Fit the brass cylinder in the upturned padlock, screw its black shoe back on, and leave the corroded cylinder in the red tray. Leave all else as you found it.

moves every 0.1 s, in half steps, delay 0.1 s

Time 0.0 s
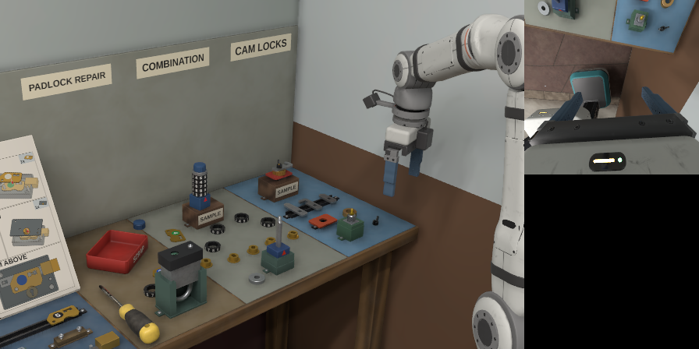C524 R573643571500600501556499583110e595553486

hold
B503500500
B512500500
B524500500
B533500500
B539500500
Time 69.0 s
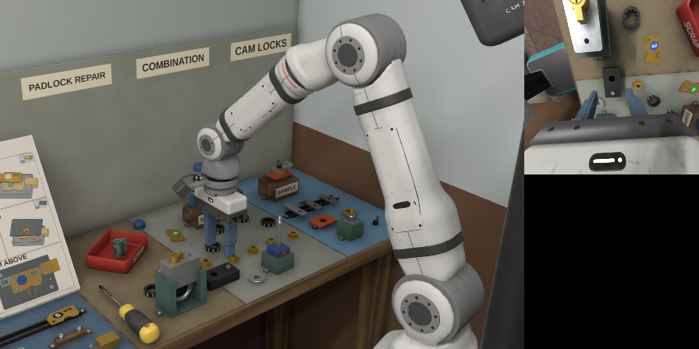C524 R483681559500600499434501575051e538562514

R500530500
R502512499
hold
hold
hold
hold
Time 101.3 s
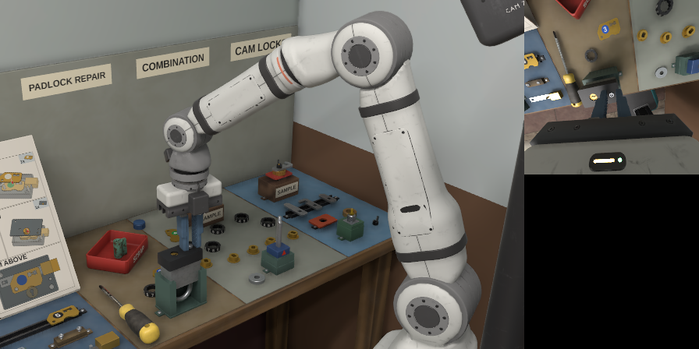C524 R470665540500600501570500571015e541558502

R500500500498390501500
R500500500498390501500
R500500500500390500500
R502500499500390500500
R500500500500390500500
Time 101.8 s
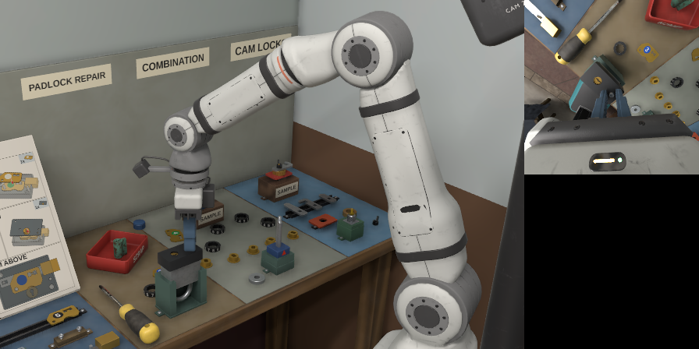C524 R470665540500600500485500599015e541558502

R500500500500390500500
R500500500500390500500
R500498500500390500500
R500498500501390502500
R500500500500390503500
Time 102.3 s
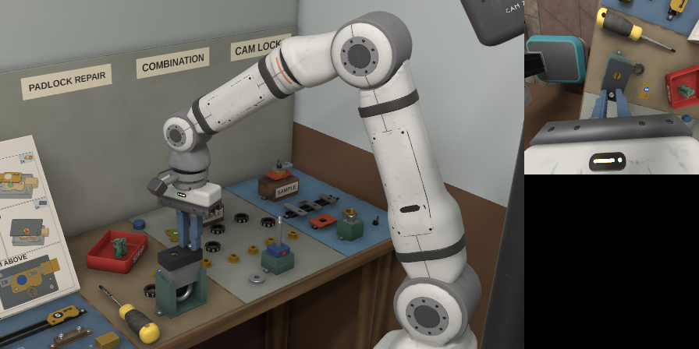C524 R470665540500600500404500528015e541558502

R502500499500390500500
R500500500500390500500
R500500500500398500500
R501500502500416500500
R500500500500442500500
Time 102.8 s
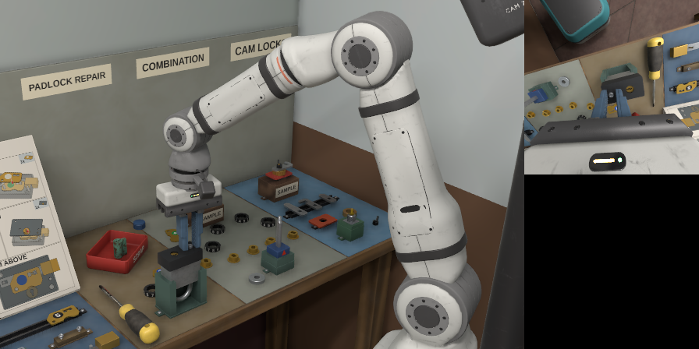C524 R470665540500600500424500435015e541558502

R500500500500474500500
hold
hold
hold
R500498500500500500485
hold
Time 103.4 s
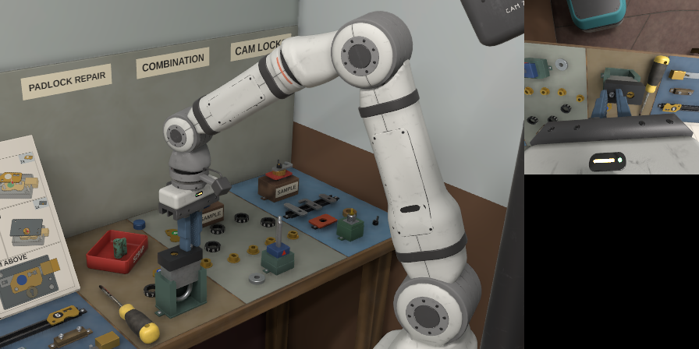C524 R470665540500600500437500422015e541558502

hold
hold
hold
hold
R500500500500516500500
R500500500500542500500
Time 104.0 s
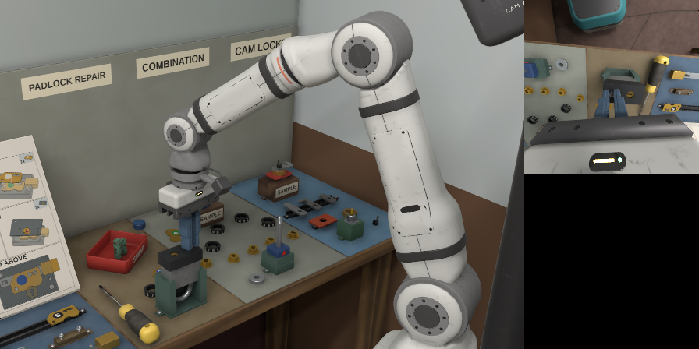C524 R470665540500600500436500423008e541558502

R500500500500570500500
R500500500500594500500
R499500498500606500500
R499500498500610500500
R500500500500610500500
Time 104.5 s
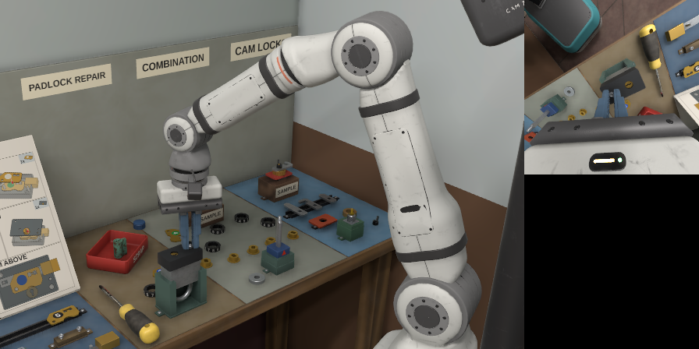C524 R470665540500600500400500491008e541558502

R499500498500610500500
R499500498500610500500
R499500498500610500500
R499500498500610500500
R500500500499610498500
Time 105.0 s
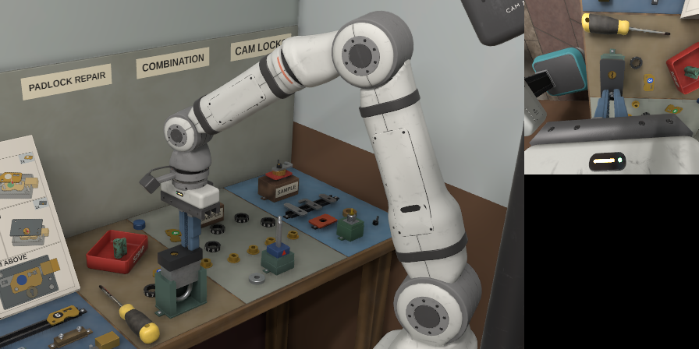C524 R470665540500600500442500581008e541558502

R500500500499612498500
R500500500500612500500
R500500500500610500500
R500500500500610500500
R500500500500610500500
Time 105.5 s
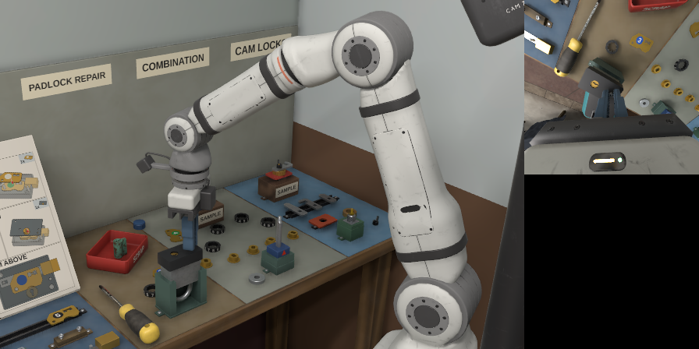C524 R470665540500600500541500591008e541558502

R500500500499610498500
R500500500499610498500
R500500500500610500500
R500500500502610499500
R500500500502610499500
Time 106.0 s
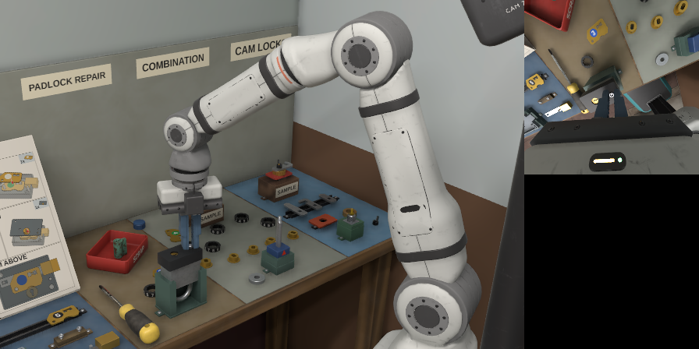C524 R470665540500600500599500512008e541558502

R500500500500610500500
R500500500500610500500
R500500500500610500500
R500500500500610500500
R500500500500612500500
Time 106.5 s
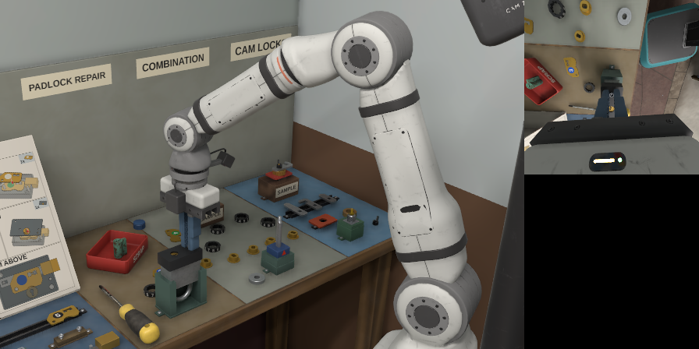C524 R470665540500600500561500420008e541558502

R500500500500612500500
R500500500499600498500
R500500500499584498500
R502500499500558500500
R502500499500526500500
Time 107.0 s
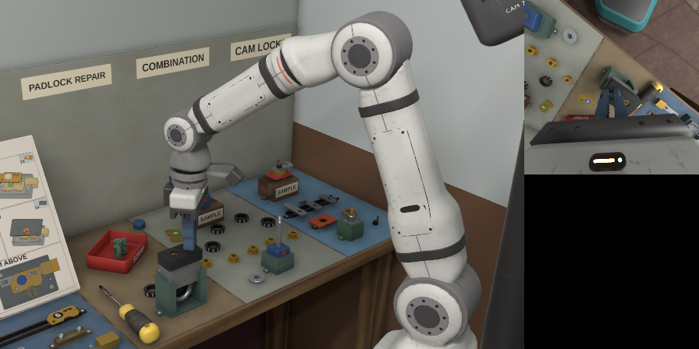C524 R470665540500600500480500402008e540558502

hold
hold
R500500500500500500510
R500500500500500500507
hold
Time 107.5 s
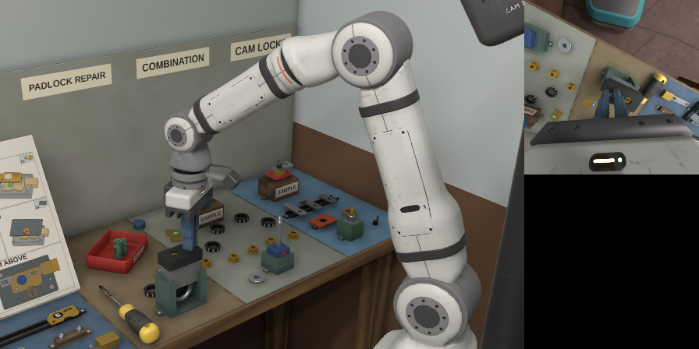C524 R470665540500600500469500405012e541558502

hold
R500498500500494500500
R500498500500470500500
R500498500500444500500
R500500500500418500500
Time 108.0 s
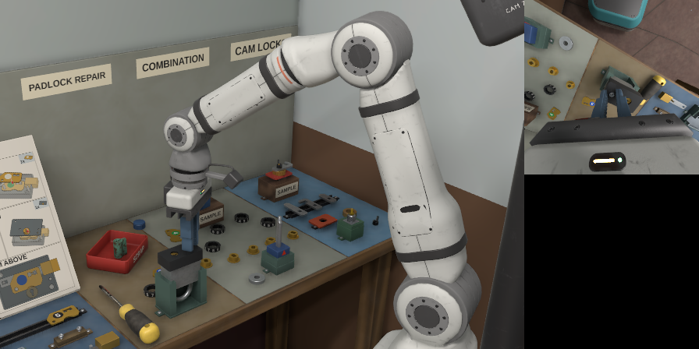C524 R470665540500600500484500401015e541558502

R500500500500398500500
R500500500500390500500
R502500499500390500500
R502500499500390500500
R500498500498390501500
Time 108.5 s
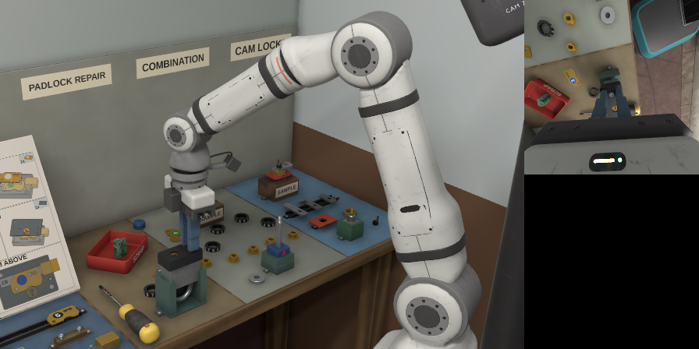C524 R470665540500600500572500430015e541558502

R500498500498390501500
R500500500500390500500
R500500500500390500500
R500500500500390500500
R500500500500390500500
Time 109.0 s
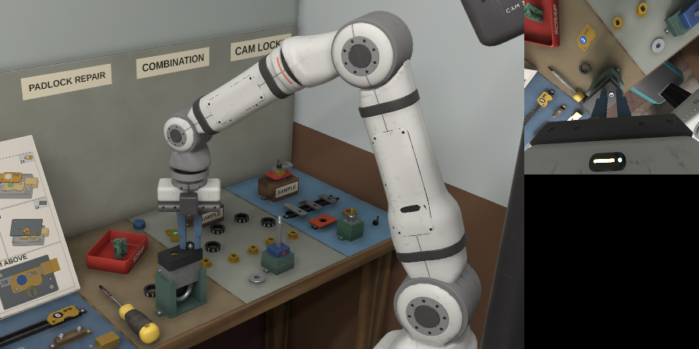C524 R470665540500600500597500526015e541558502

R500500500500390500500
R500500500498390501500
R500500500498390501500
R500500500500388500500
R500500500500388500500
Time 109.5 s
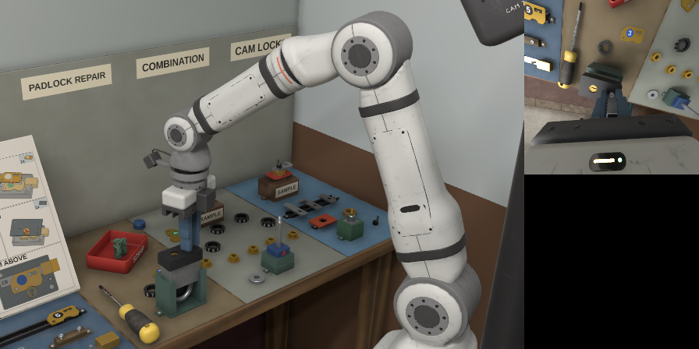C524 R470665540500600500526500596015e540558502

R500500500500390500500
R500498500500390500500
R502498499500390500500
R502500499500390500500
R500500500498390501500
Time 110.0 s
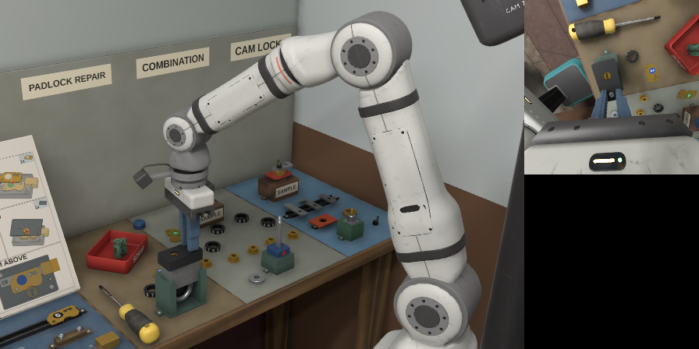C524 R470665540500600500430500572015e540558502

R500500500498390501500
R500500500501390502500
R500500500501390502500
R500500500500390500500
R500500500498392501500
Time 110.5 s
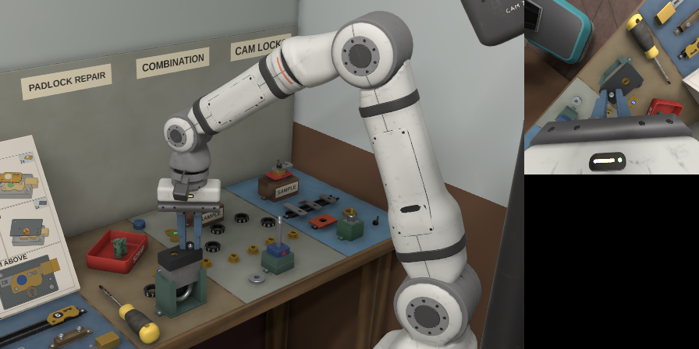C524 R470665540500600500403500476015e540558502

R500498500498406501500
R500498500500428500500
R500500500500460500500
R500500500500486500500
hold
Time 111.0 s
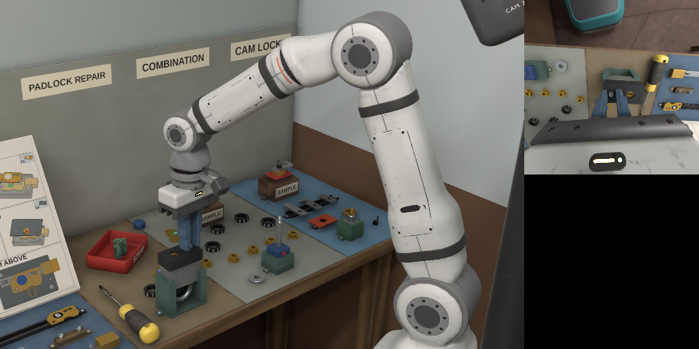C524 R470665540500600500436500423015e540558502

hold
R500500500500500500485
hold
hold
hold
hold
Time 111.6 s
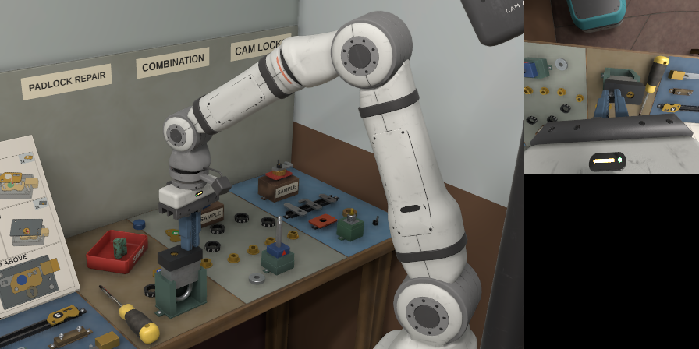C524 R470665540500600500437500422008e540558502

hold
R500500500500506500500
R500500500500530500500
R500500500500556500500
R500500500500582500500
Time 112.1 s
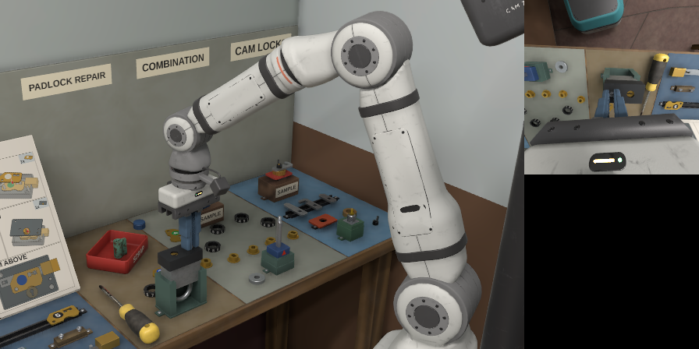C524 R470665540500600500426500433008e541558502

R500500500500602500500
R500500500500610500500
R499500498500610500500
R499500498500610500500
R499500498499610498500
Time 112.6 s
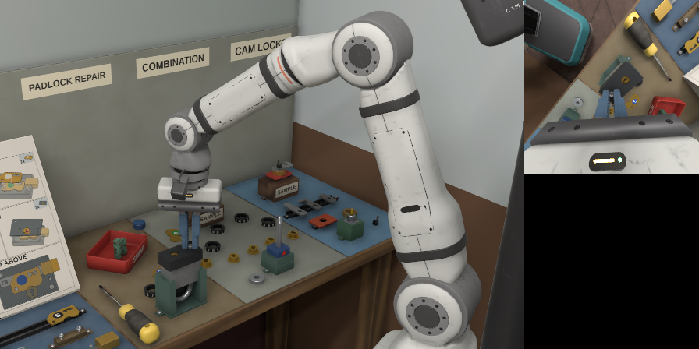C524 R470665540500600500401500512008e541558502

R499500498499610498500
R499500498500610500500
R499500498500610500500
R499500498500610500500
R499500498499610498500
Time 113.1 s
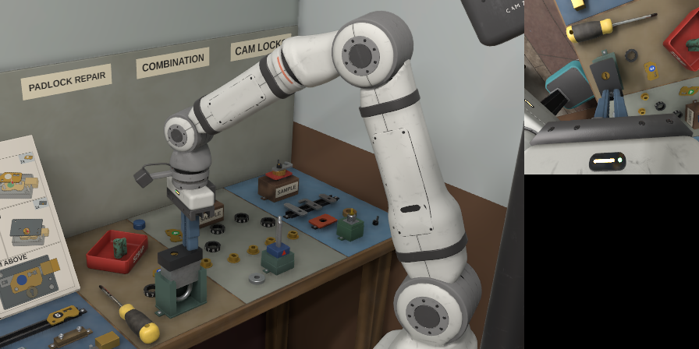C524 R470665540500600500469500595008e541558502

R499500498499610498500
R499500498500610500500
R500500500500610500500
R500500500500610500500
R500500500500612500500
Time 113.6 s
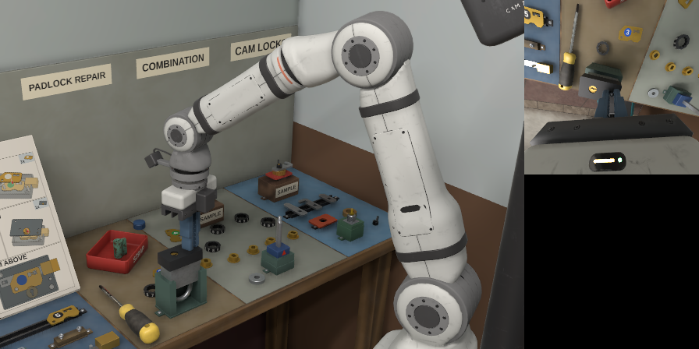C524 R470665540500600500566500575008e541558502

R500500500500612500500
R500500500499610498500
R500500500499610498500
R500500500500612500500
R500500500502612499500
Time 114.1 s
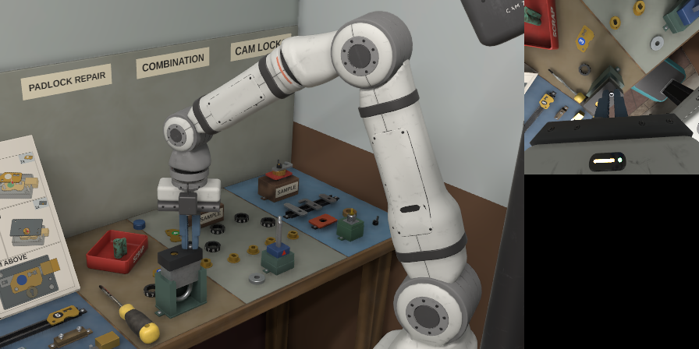C524 R470665540500600500600500491008e540558502

R500500500502612499500
R500500500500610500500
R500500500500612500500
R500500500500612500500
R500500500500608500500
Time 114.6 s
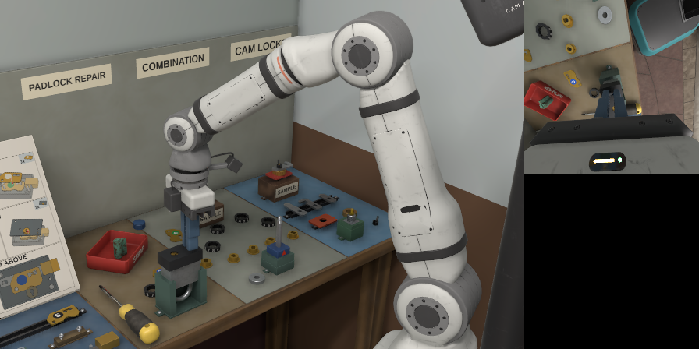C524 R470665540500600500533500406008e541558502

R500500500500594500500
R502500499500574500500
R502500499500542500500
R500500500499516498500
hold
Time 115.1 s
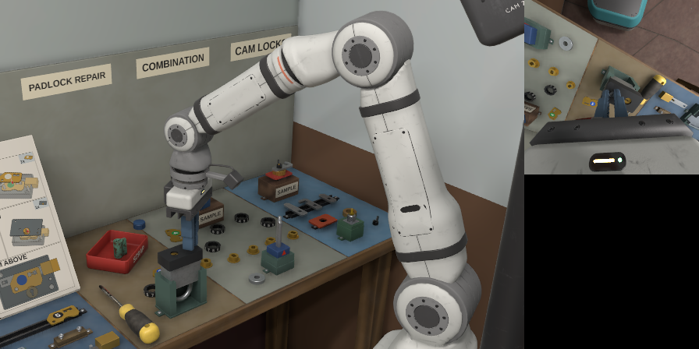C524 R470665540499600500470500405008e541558502

hold
R500500500501500502532
hold
R500500500500500500500
hold
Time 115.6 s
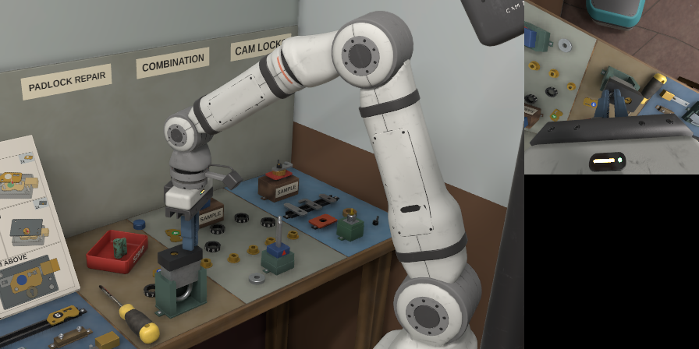C524 R470665540500600500469500405017e541558502

hold
hold
hold
hold
R500498500
R500488500
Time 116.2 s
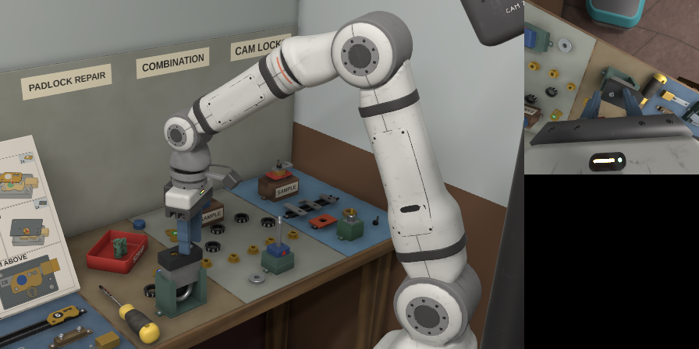C524 R470665540500600500469500405040e541558502

R502472499
R503452498500498500500
R506436495500496500500
R515428491500490500500
R528428484500482500500
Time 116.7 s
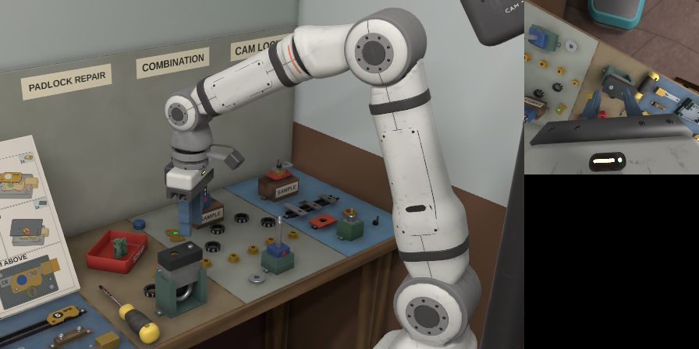C524 R472651539500600500473500404040e547556498

R538434481500474500500
R541444478500472500500
R534460482500476500500
R523474487499484498500
R511488494
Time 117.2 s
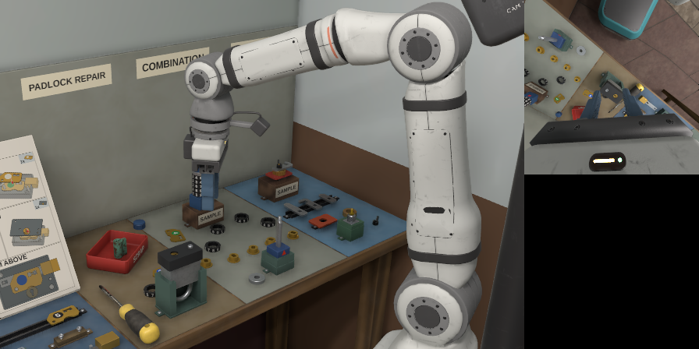C524 R480638535499600500493500400040e558553492

R502496499500498500500
R500500500
hold
hold
hold
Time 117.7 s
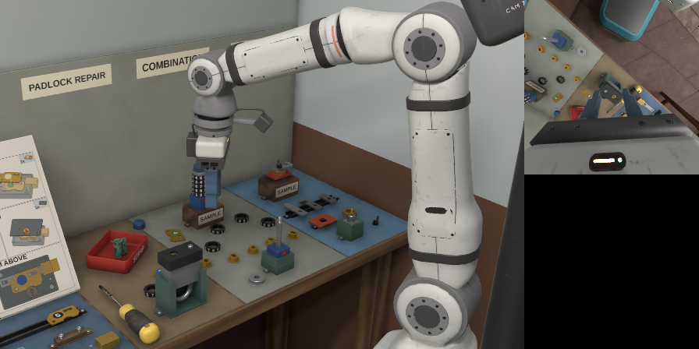C524 R481637534500600500495500400040e560552492

hold
hold
hold
hold
hold
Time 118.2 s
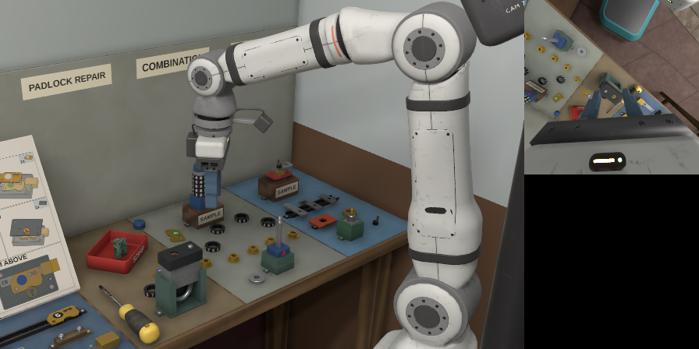C524 R481638534500600500495500400040e560552492

done
